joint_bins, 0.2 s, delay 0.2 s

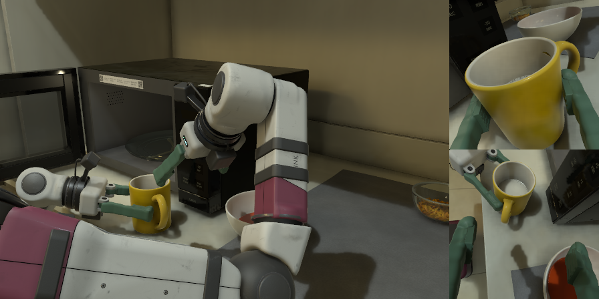R joints 51 41 101 -94 105 -21, 448 -133 157, 24 65 -72, 94 -34 0, 100. L joints 9 -3 120 -134 65 -38, 459 4 51, 68 -71 -19, -72 -69 0, 77. Torso joints 583. Camera -7 -581 400, 73 61 -31, 64 -77 0

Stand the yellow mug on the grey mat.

127 104 134 106 135 131 255 128 128 128 128 128 127 253 128
